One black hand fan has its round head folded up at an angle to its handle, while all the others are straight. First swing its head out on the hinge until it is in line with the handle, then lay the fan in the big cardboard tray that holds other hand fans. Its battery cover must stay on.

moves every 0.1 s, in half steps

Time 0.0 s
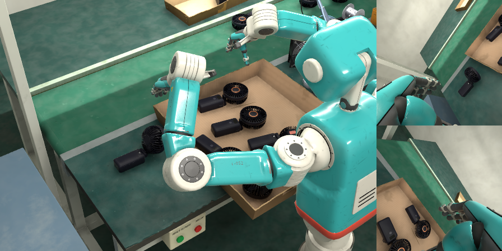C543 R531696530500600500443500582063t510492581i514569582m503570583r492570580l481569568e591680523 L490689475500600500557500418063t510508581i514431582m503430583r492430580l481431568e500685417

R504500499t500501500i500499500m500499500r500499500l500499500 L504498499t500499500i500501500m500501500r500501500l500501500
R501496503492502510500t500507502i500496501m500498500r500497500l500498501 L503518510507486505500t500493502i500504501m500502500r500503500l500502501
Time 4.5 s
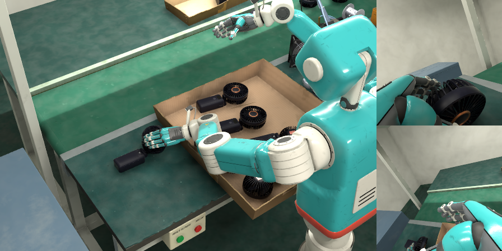C543 R522685539427536442447524581062t510495582i514567583m503567583r492567580l481567569e599698527 L475756515435568533573545551061t510505582i514433583m503433583r492433580l481433569e518721464

hold
hold
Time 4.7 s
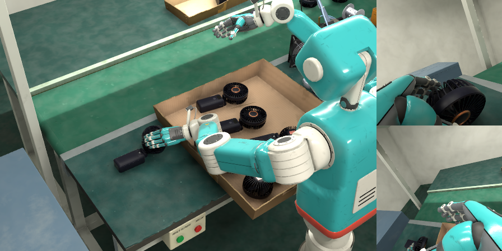C543 R522685539427536442447524581062t510495582i514567583m503567583r492567580l481567569e599698527 L475756515435568533573545551061t510505582i514433583m503433583r492433580l481433569e518721464

hold
L499498496t500496500i500506500m500505500r500505500l500504502
L499500497
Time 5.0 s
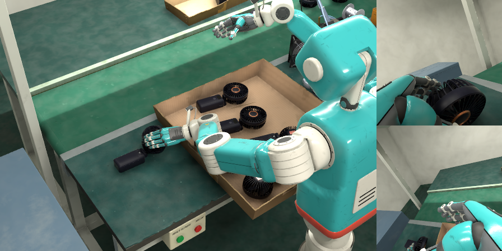C543 R522685539427536442447524581062t510495582i514567583m503567583r492567580l481567569e599698527 L475756515435568533573545551059t510504582i514435583m503434583r492434580l481434569e518721464

Lt500496500i500505500m500505500r500505500l500504502
Lt500496500i500505500m500505500r500505500l501504502
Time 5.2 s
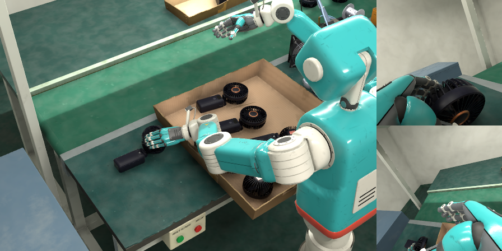C543 R522685539427536442447524581062t510495582i514567583m503567583r492567580l481567569e599698527 L475756515435568533573545551052t510501582i514439583m503438583r492438580l481437571e518721464

Lt500496500i500506500m500505500r500505500l501504501
Lt500496500i500505500m500505500r500505500l500504501
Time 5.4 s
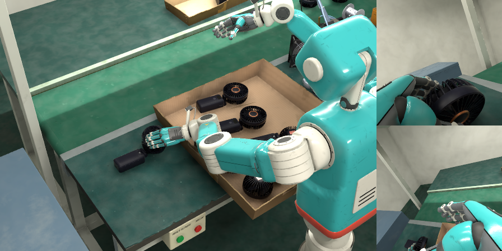C543 R522685539427536442447524581062t510495582i514567583m503567583r492567580l481567569e599698527 L475756515435568533573545551046t510498582i514443583m503441583r492441580l482440572e518721464

Lt500496500i500505500m500505500r500505500l500506500
Lt500496500i500505500m500505500r500505500l500506500
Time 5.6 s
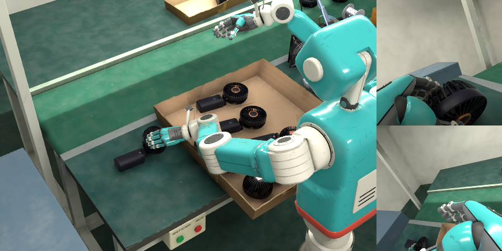C543 R522685539427536442447524581062t510495582i514567583m503567583r492567580l481567569e599698527 L475756515435568533573545551041t510496582i514446583m503444583r492444580l482443572e518721464

Lt500496500i500505500m500505500r500505500l500505500
Lt500501500i500499500m500505500r500505500l500505500
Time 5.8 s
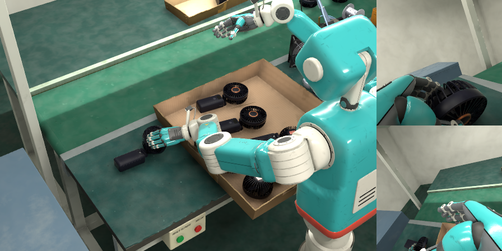C543 R522685539427536442447524581062t510495582i514567583m503567583r492567580l481567569e599698527 L475756515435568533573545551038t510496582i514447583m503447583r492447580l482447572e518721464

Lt500499500i500501500m500501500r500505500
Lt501477496i500511498m500505498
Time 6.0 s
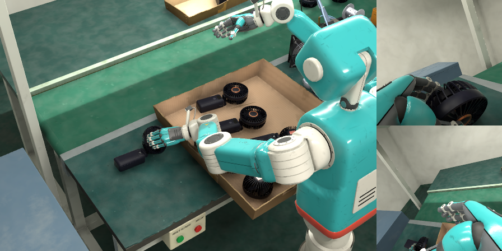C543 R522685539427536442447524581062t510495582i514567583m503567583r492567580l481567569e599698527 L475756515435568533573545551040t510497582i514446583m503448583r492450580l482450572e518721464

Lt504458485i499522494m500510497r500505499
Lt506451473i499528490m500515495r500508498
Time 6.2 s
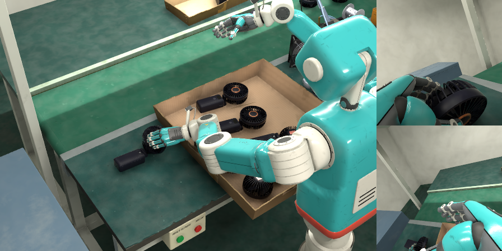C543 R522685539427536442447524581062t510495582i514567583m503567583r492567580l481567569e599698527 L475756515435568533573545551035t510493582i513447583m503448582r492449581l482451572e518721464

L504492495i500528489
L506470496t506453471i499531487m501518494r501509498l500504500
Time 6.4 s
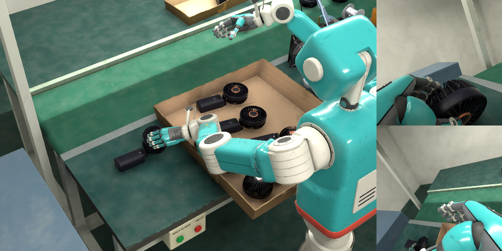C543 R522685539427536442447524581062t510495582i514567583m503567583r492567580l481567569e599698527 L475756515435568533573545551034t510493582i514448583m502448582r491450580l482451572e518720464

L511442500497500503500e479474499
L531420509486502514500e486466510
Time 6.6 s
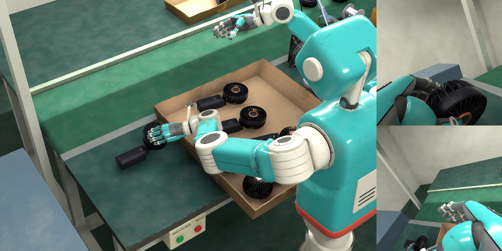C543 R522685539427536442447524581062t510495582i514567583m503567583r492567580l481567569e599698527 L476750515435568533573545551034t511493582i514448583m503449582r492451580l482453572e515718463

L555408517476504526500
L579412528467506533500
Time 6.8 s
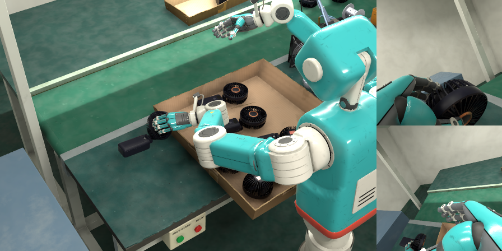C543 R521685539427536442447524581062t510495582i514567583m503567583r492567580l481567569e599698527 L481741517429565528569556545034t512493582i514448583m503450582r492451580l482454572e514715465

L590426534463508538500
L586440532466508537500t504452471i499530488l501502500e548510538
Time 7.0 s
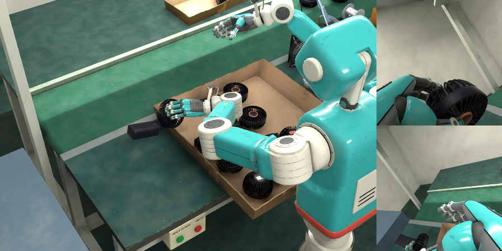C543 R522685539427536442447524581062t510495582i514567583m503567583r492567580l481567569e599698527 L490733521422558522562570535034t512494582i514449583m503450582r492451580l482454572e518712470

L574450526469506534500e551534522
L567454521470504532500e553534519
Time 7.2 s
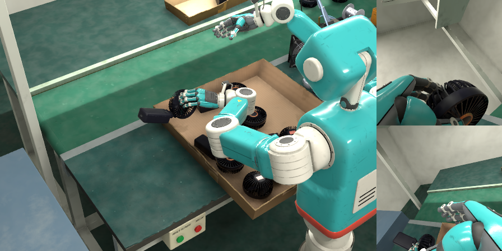C543 R522685539427536442447524581062t510495582i514567583m503567583r492567580l481567569e599698527 L498727524415550518553581525034t512494582i514450583m503451582r492452580l482454572e523716472

L576448525465506534500t505450469i499528488m500514495e553516525
L589438531461508539500e553498529
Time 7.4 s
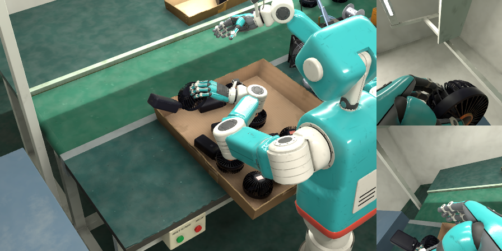C543 R522685539427536442447524581062t510495582i514567583m503567583r492567580l481567569e599698527 L506722527410542514544589514034t512494582i514450583m503450582r492452580l482454572e528718474

L596434534458508542500e550484532
Re500494500 L594436533458508542500e547478529
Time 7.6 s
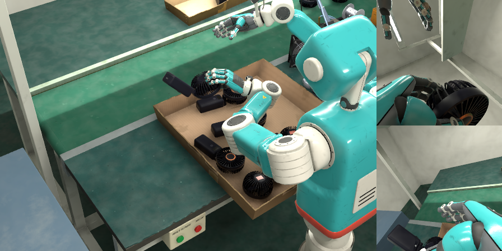C543 R522685539427536442447524581062t510495582i514567583m503567583r492567580l481567569e599698527 L516715531405530511530596498034t511494582i515450583m503450582r492452580l482454572e533716478

L585440530461508539500e542478525
L570448523467508533500e534484518
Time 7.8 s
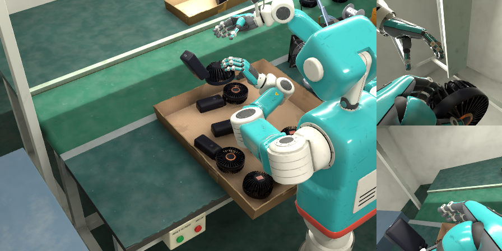C543 R522685539427536442447524581062t510495582i514567583m503567583r492567580l481567569e599697527 L525708534402517511515597484034t511495582i515450583m503450582r492452580l482454572e538714480

L541470510482504521500e523494508
L513488500
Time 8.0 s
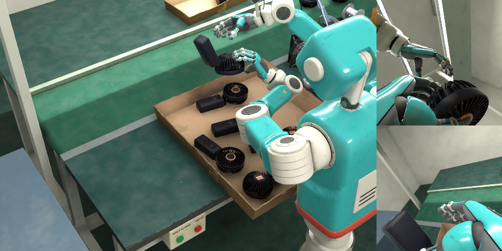C543 R522685539427536442447524581062t510495582i514567583m503567583r492567580l481567569e599697527 L531704536401509511506597476034t511495582i515450583m503450582r492452580l482454572e540713481

hold
hold
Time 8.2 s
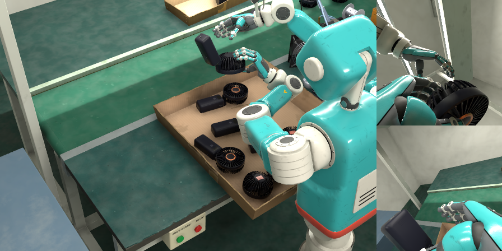C543 R522685539427536442447524581062t510495582i514567583m503567583r492567580l481567569e599697527 L531704536401509511506597476034t511495582i515450583m503450582r492452580l482454572e540713481

L499498496
hold
R490508481499496502500
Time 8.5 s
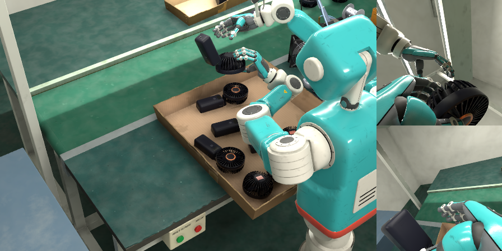C543 R522685539427536442447524581062t510495582i514567583m503567583r492567580l481567569e599697527 L531704536401509511506597476034t511495582i515450583m503450582r492452580l482454572e540713481

R466524458500492506500
R453528447499492508500 Lt504450469l501501500
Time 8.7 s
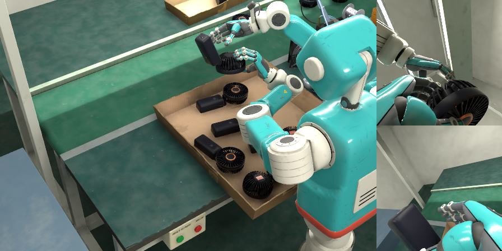C543 R517688534428534439444523579062t510495582i514567583m503567583r492567580l481567569e597699527 L531704536401509511506597476034t511495582i515450583m503450582r492452580l482454572e540713481

R457522453
R473514469
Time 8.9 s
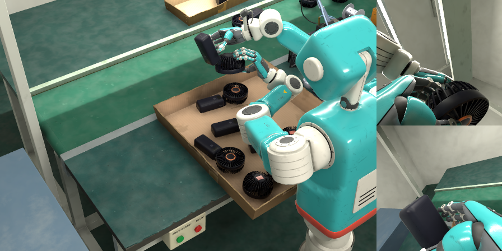C543 R513690530428533438443522579062t510495582i514567583m503567583r492567580l481567569e595701525 L530704536401509511506597476034t508495582i515450583m503450583r492451580l482453572e540713481

hold
hold
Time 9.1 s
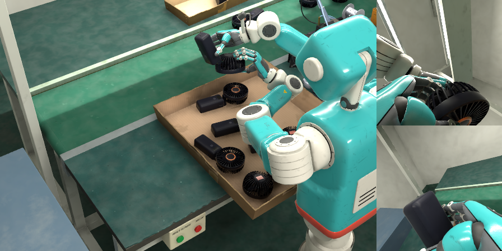C543 R512691530428533439443522579062t510495582i514567583m503567583r492567580l481567569e594702525 L531704536401509511506597476034t507495582i515450583m503450583r492451580l482453572e541713481

R501498496
hold
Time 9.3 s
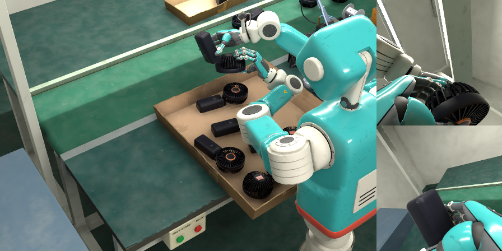C543 R512691530428533439443522579062t510495582i514567583m503567583r492567580l481567569e594702525 L531704536401509511506597476034t506494581i515450583m503450583r492450580l482452572e541713481

Lt510451471i498527489l502502499
hold
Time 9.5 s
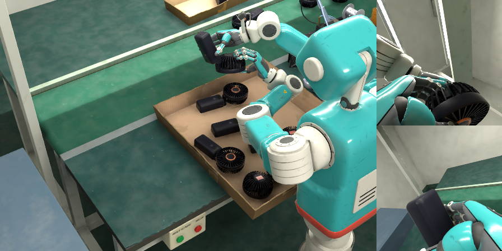C543 R512691530428533439443522579062t510495582i514567583m503567583r492567580l481567569e594702525 L531704536401509511506597476034t507495581i514450583m503450583r492450580l482452572e541713481

R499498496
Lt510450470l501502500
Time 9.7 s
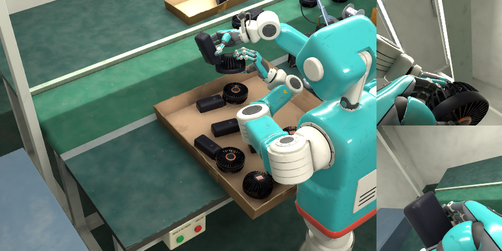C543 R512691530428533438443522579062t510495582i514567583m503567583r492567580l481567569e593701525 L531704536401509511506597476034t508494581i513450583m503450583r492451580l482453572e541713481

hold
hold
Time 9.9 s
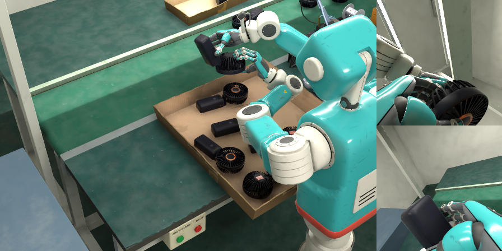C543 R512691530428533438443522579062t510495582i514567583m503567583r492567580l481567569e593701525 L531704536401509511506597476034t512494582i513450583m502451583r492452580l482454572e541713481

R498500493t500504500i500494500m500495500r500495500l500496502
Li501528488l499502500
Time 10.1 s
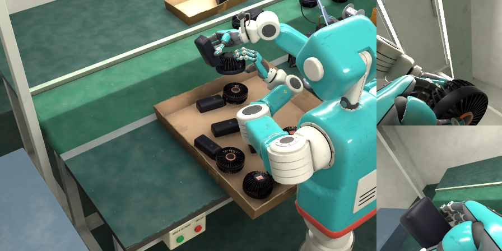C543 R512691530428533438443522579056t510497582i514563583m503564583r492564580l481565570e593701525 L531704536401509511506597476034t513494582i513450583m502451583r492452580l483454572e541713481

R498500493t500504500i500495500m500495500r500495500l500496502
Rt500504500i500495500m500495500r500495500l501496502
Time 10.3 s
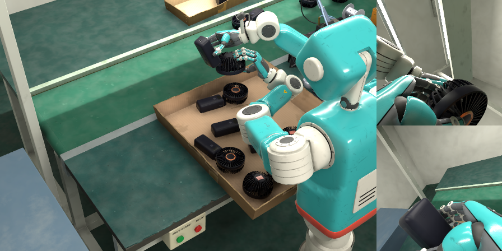C543 R512691529428533438443522579051t510500582i514560583m503561583r492561580l481562571e593701525 L531704536401509511506597476034t514494582i511449583m502451583r492453580l482455572e541713481

Rt500504500i500494500m500495500r500495500l501496501
Rt500504500i500495500m500495500r500495500l500496501 Lt502451470
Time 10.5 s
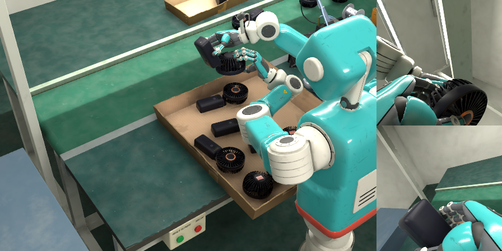C543 R512691529428533438443522579045t510502582i514556583m503558583r492558580l482559572e593702525 L531704536401509511506597476034t514494582i511449583m502451583r492453580l481456572e541713481

Rt500504500i500495500m500495500r500495500l500494500
Rt500504500i500495500m500495500r500495500l500494500
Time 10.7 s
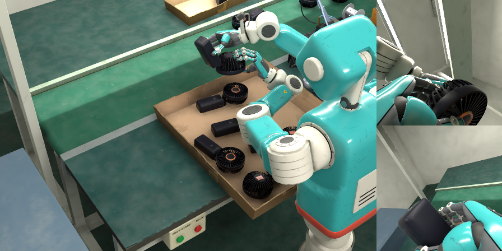C543 R512691529428533439443522579040t510504582i514553583m503555583r492555580l482555572e593702525 L531704536401509511506597476034t513494582i511449583m502451583r492453580l481455572e541713481

Rt500504500i500495500m500495500r500495500l500495500
Rt500499500i500501500m500495500r500495500l500495500
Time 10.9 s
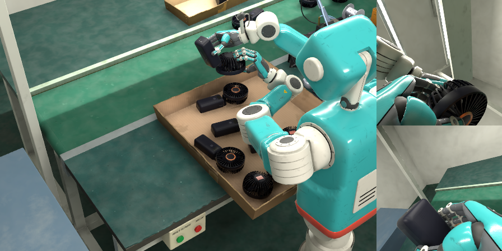C543 R512691529428533439443522579038t510504582i514552583m503552583r492553580l482553572e593702525 L531704536401509511506597476034t513494582i511449583m502451583r492453580l481455572e541713481

Rt500501500i500499500m500499500r500500499l500495500
Rt501523496i500489498m500496498r500498500l500499500
